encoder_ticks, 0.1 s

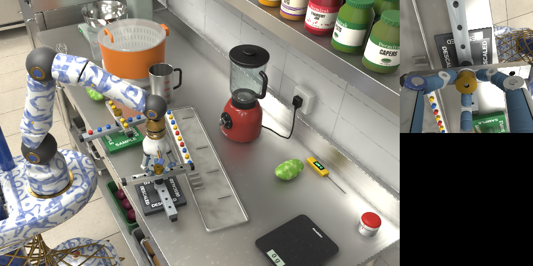R joints 36 10 -1 107 0 63 -170, 382 -236 142, 0 0 -100, -69 73 0, 36, tips 0 -26 146, 23 13 147, -23 13 146. Torso joints 522. Base. Camera 27 -1113 1107, 38 65 -65, 87 -49 2
2455,2163,2042,3264,2048,2766,117,36,0,-26,146,23,13,147,-23,13,146,522,0,0,2048

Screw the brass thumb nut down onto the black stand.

2446,2163,2032,3264,2050,2766,211,29,0,-21,146,19,11,147,-19,11,146,522,0,0,2048
